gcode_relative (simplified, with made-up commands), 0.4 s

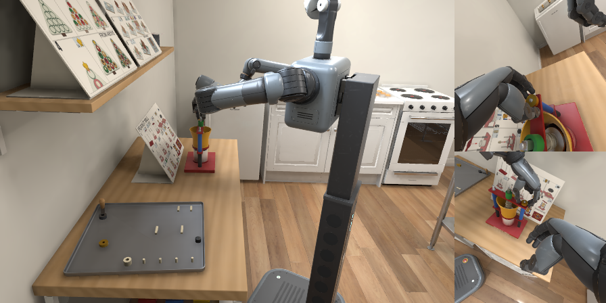R 514 -255 273, -32 13 -94, 83 51 -21, 40, tips 17 18 124, 26 75 125, 6 75 124, -15 75 121. L 635 -76 226, -1 1 -100, -77 64 1, 30, tips 17 -21 123, 26 -69 125, 6 -67 124, -14 -43 57. Base. Camera -257 1271 739, 44 -81 -40, -87 -49 3

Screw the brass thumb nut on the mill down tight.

T1 G91 G1 X0.0 Y0.0 Z0.0 A0.0 B0.0 C0.0 S39.9
T2 G91 G1 X0.6 Y1.2 Z-0.2 A0.4 B0.0 C42.8 S29.9
T2 M100 (thumb) 0.2 -1.0 0.0
T2 M100 (middle) 0.0 -2.6 1.0
T2 M100 (ring) -0.1 0.7 4.4
